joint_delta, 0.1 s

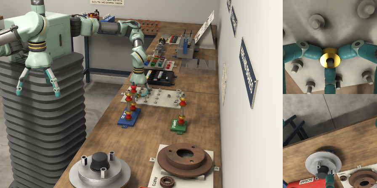R joints 110 69 -84 116 -126 138 120, 383 -368 284, 0 0 -100, 55 84 0, 142, tips 0 -82 147, 71 41 147, -71 41 147. L joints 79 59 -103 114 -130 86 65, 418 311 -3, 1 0 -100, 84 54 1, 28, tips 0 22 130, 19 -11 130, -19 -11 130. Torso joints 404. Base. Camera 1246 -1190 776, -43 81 -40, 87 49 3

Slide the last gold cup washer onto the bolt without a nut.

L499499499499501499498485t500490495i486508491m514508491 B500500500
